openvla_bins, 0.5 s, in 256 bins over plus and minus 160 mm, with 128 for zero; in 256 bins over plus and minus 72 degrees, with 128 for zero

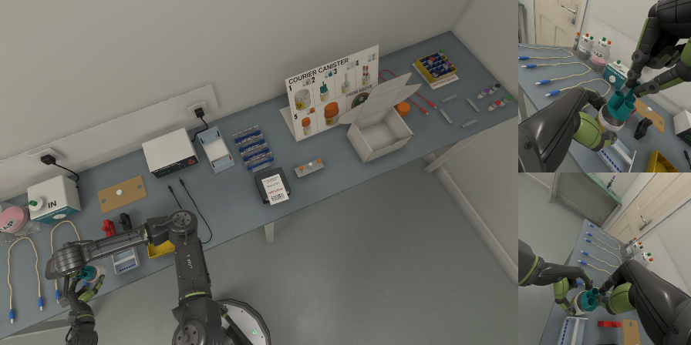R -597 325 933, 1 37 93, -99 10 -3, 0, tips 16 35 124, 16 53 126, 7 44 66, -10 42 59, -21 40 54. L -590 369 1024, 21 -60 77, 98 16 -14, 48, tips 15 -16 124, 25 -79 126, 7 -79 126, -10 -43 56, -22 -42 51. Base. Camera 1183, -4 -38 -93

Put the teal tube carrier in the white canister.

129 134 135 127 126 129 0 128 128 128 128 128 128 128 128 128 128 128 128 128 128 128 128 128 128 128 128 128 88 128 128 128 128 128 128 128 128 128 128 128 128 128 128 128 128 128 128
